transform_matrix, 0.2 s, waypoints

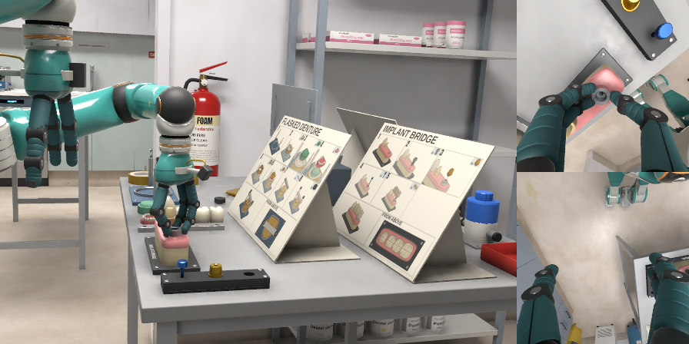R 323 -184 256, 0 0 -100, 0 100 0, 126, tips 0 -75 146, 12 74 147, -12 74 147. L 467 153 80, 1 1 -100, -61 -79 -1, 19, tips 0 18 145, 12 -18 146, -12 -18 146. Base. Camera 527 -964 398, 9 98 -18, 100 -8 5
right matrix: -1.000 0.000 0.002 0.323 0.000 1.000 0.000 -0.184 -0.002 0.000 -1.000 0.256; gripper: 0.126; thumb: 0.000 -0.075 0.146; index: 0.012 0.074 0.147; middle: -0.012 0.074 0.147
left matrix: 0.789 -0.615 0.006 0.467 -0.615 -0.789 0.005 0.153 0.001 -0.008 -1.000 0.080; gripper: 0.019; thumb: 0.000 0.018 0.145; index: 0.012 -0.018 0.146; middle: -0.012 -0.018 0.146
base: 0.000 0.000 0.000

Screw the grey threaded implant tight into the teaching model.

right matrix: -1.000 0.000 0.001 0.323 0.000 1.000 0.000 -0.184 -0.001 0.000 -1.000 0.256
left matrix: 0.427 -0.904 -0.001 0.466 -0.904 -0.427 0.006 0.152 -0.006 -0.002 -1.000 0.080; gripper: 0.004; thumb: 0.000 0.007 0.141; index: 0.012 -0.007 0.143; middle: -0.012 -0.010 0.144
